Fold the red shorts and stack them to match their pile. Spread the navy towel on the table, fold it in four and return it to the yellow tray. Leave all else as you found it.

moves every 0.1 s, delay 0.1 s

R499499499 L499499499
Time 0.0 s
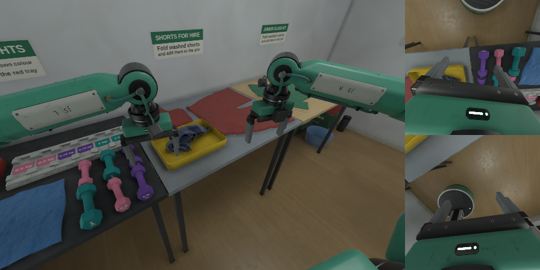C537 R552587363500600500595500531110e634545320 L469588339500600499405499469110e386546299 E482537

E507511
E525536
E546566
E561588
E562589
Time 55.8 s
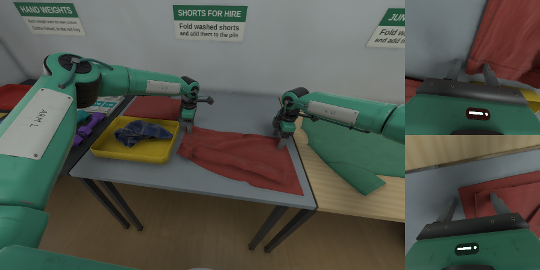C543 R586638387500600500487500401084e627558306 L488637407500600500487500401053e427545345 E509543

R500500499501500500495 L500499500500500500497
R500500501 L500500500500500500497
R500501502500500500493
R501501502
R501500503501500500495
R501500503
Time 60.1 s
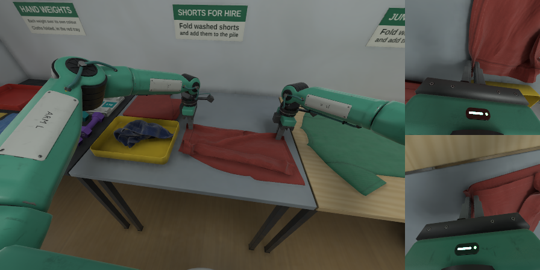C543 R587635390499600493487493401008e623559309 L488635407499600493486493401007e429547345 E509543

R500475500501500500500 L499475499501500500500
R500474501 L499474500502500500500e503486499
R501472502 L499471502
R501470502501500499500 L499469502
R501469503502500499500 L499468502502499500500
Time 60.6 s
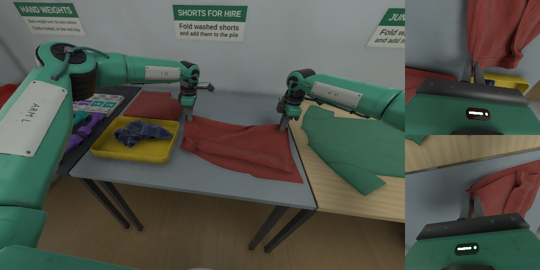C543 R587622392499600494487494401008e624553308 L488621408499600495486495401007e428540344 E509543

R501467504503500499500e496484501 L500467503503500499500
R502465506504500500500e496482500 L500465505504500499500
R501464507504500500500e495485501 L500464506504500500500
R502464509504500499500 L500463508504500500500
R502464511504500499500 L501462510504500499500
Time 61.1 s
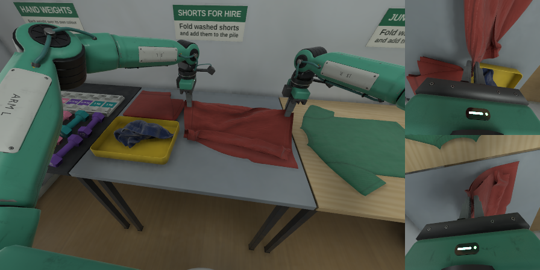C543 R588605395500600500487500401008e623545307 L488604411500600501486501401007e427531341 E509543

R501463512504500499500 L500462511505500499500
R501463513505500499500 L500462511505500500500
R502463513505500499500 L501463511504500500500
R502464513504500500500 L502463512504500499500
R502465514505500499500 L501465513505500499500
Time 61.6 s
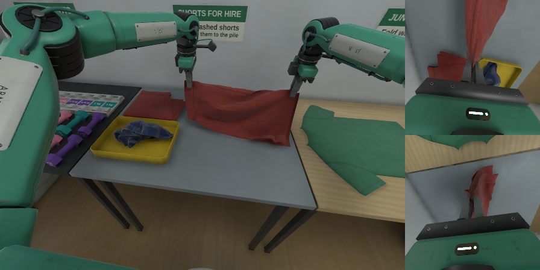C543 R589586403501600508487508401008e619537308 L489584418501600508487508401007e430524339 E509543

R502467514506500499500 L500466513506500500500
R502468515506500499500 L500466513506500500500e517492498
R503469515506500499500 L501468514506500499500e518494498
R502471515506500499500 L502471514506500499500
R502473515506500499500 L501472514506500499500
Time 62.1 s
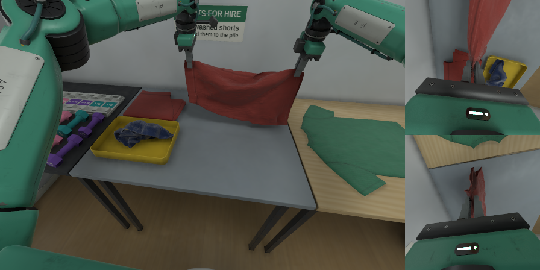C543 R591570410502599517487517402008e612531310 L490568425502598517487517402007e436519338 E509543

R501475515505500499500 L501473513505500499500
R501477513505500499500 L500476512505500500500
R501479512504500499500 L501479511505500500500
R502481511504501499500 L501480510504500500500
R501483510504501500500 L501483509503500500500
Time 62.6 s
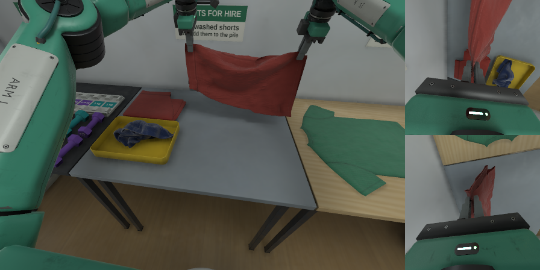C543 R592558419503597526488526404008e603527314 L491555433504596526487526404007e444518337 E509543

R501486508503500500500 L500486507503499500500
R501492503 L500491503
R499497499501500499500 L499496499501500500500
hold
hold
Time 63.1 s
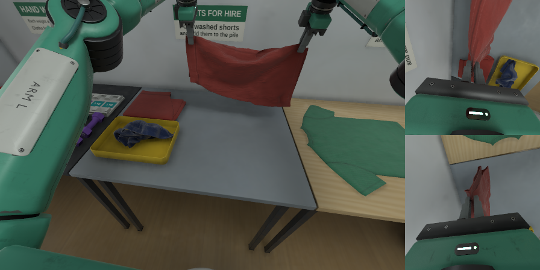C543 R592552423504595529487530405008e595526316 L492550437504596529487530405007e452520337 E509543

hold
hold
R500499497 L498500497
L497500496
hold
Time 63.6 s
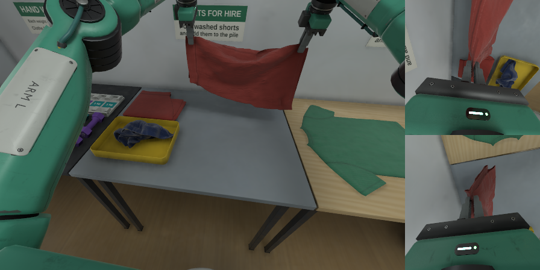C543 R592552423504595530487530405008e596526316 L492550437504596529487530405007e452520337 E509543

hold
L499499497
R500499497
hold
hold
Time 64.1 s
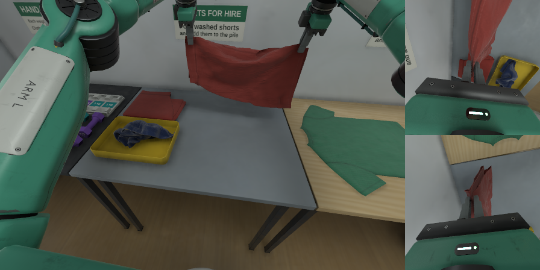C543 R592553423504595529487530405008e596526316 L491550436504596529487530405007e451519337 E509543

hold
hold
hold
hold
hold
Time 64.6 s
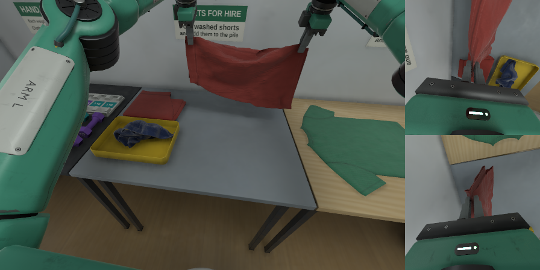C543 R592552423504595530487530405008e596526316 L491550436504596529487530405007e451519337 E509543

hold
hold
hold
hold
hold
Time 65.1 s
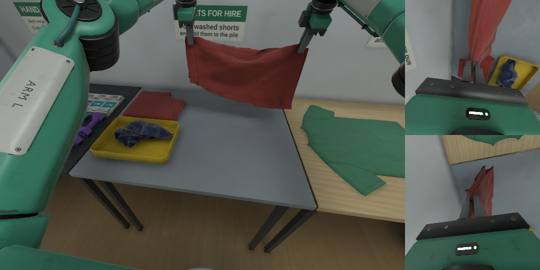C543 R593552423504595530487530405008e596526316 L491550436504596529487530405007e451519337 E509543

hold
hold
hold
hold
hold
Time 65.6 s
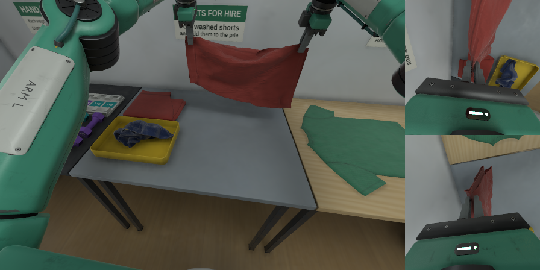C543 R593552423504595529487530405008e596526316 L491550436504596529487530405007e451519337 E509543

hold
hold
hold
hold
hold
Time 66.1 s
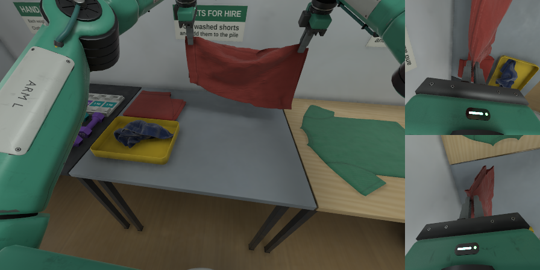C543 R592552423504595529487530405008e596526316 L491550436504596529487530405007e451519337 E509543

hold
hold
hold
hold
hold
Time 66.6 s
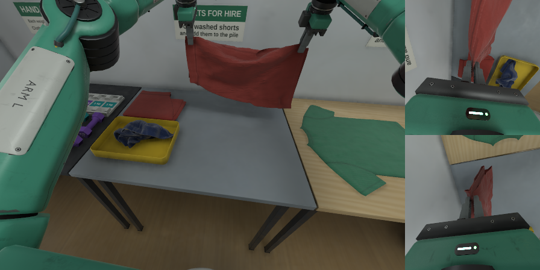C543 R592552423504595530487530405008e596526316 L491550436504596529487530405007e451519337 E509543

hold
hold
hold
hold
hold
hold
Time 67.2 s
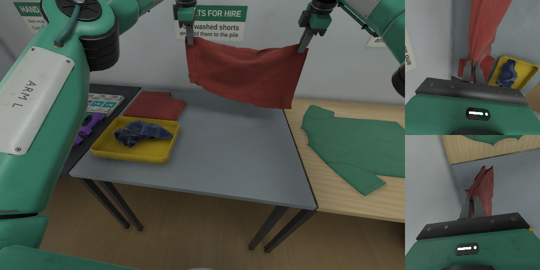C543 R592552423504595530487530405008e596526316 L491550436504596529487530405007e451519337 E509543

hold
hold
hold
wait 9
L499500497
R501504496 L499505497501500500500
